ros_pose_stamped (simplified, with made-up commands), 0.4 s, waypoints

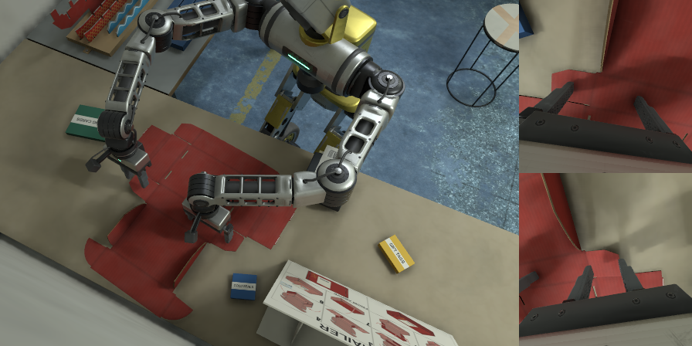R 609 -141 46, 16 11 -98, 19 -98 -8, 46. L 564 95 16, 9 2 -100, 19 -98 0, 109. Base. Camera 696 412 990, -31 -30 -90, -68 73 -1
right_pose: {position: {x: 0.6087, y: -0.1406, z: 0.0458}, orientation: {x: -0.991, y: -0.093, z: -0.083, w: 0.048}}
right_gripper: {position: 0.0461}
left_pose: {position: {x: 0.5644, y: 0.0950, z: 0.0156}, orientation: {x: -0.994, y: -0.094, z: -0.045, w: 0.006}}
left_gripper: {position: 0.1091}
base: {forward: 0.0000, left: 0.0000, turn_left: 0.000}

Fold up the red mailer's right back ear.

right_pose: {position: {x: 0.6097, y: -0.1417, z: 0.0256}, orientation: {x: -0.991, y: -0.093, z: -0.082, w: 0.050}}
left_pose: {position: {x: 0.5637, y: 0.0956, z: 0.0053}, orientation: {x: -0.995, y: -0.093, z: -0.042, w: 0.019}}
left_gripper: {position: 0.1100}
base: {forward: 0.0001, left: -0.0001, turn_left: 0.000}
